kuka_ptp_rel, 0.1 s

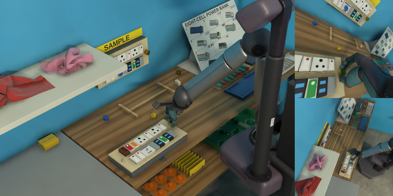R joints -81 16 -31 123 -46 37 104, 370 239 67, 0 0 -100, 96 -28 0, 18, tips 15 31 124, 24 63 125, 6 64 124, -10 43 56, -22 42 51. Torso joints 574. Base. Camera -785 955 1148, 73 -38 -57, -50 -87 -5

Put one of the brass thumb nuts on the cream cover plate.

PTP_REL {A1 -0.11, A2 0.27, A3 0.02, A4 0.08, A5 -0.09, A6 -0.20, A7 0.38}
GRIP(3.3)
